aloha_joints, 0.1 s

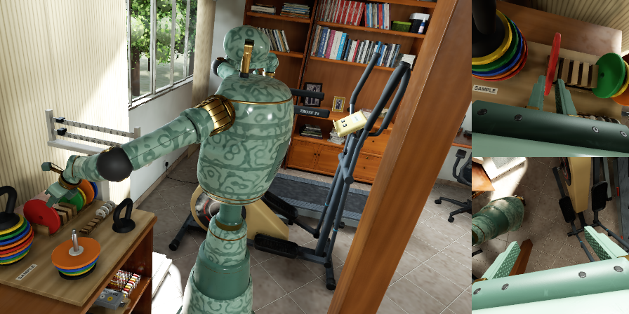R joints 101 25 72 114 34 121 -4, 84 -598 465, 0 0 -100, 0 -100 0, 110. L joints 55 61 -81 87 52 -49 -110, 536 422 176, 58 11 -81, 15 -99 -2, 18. Torso joints 527. Base. Camera -352 1074 853, 29 -87 -41, -92 -37 12
[0.952, 1.060, -1.406, 1.520, 0.915, -0.859, -1.923, 0.16, 1.771, 0.445, 1.259, 1.995, 0.599, 2.116, -0.066, 1.00, 0.527, 0.000, 0.000, 0.000]

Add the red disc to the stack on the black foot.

[0.950, 1.051, -1.404, 1.503, 0.920, -0.847, -1.924, 0.16, 1.771, 0.445, 1.259, 1.995, 0.599, 2.116, -0.066, 1.00, 0.527, 0.000, 0.000, 0.000]
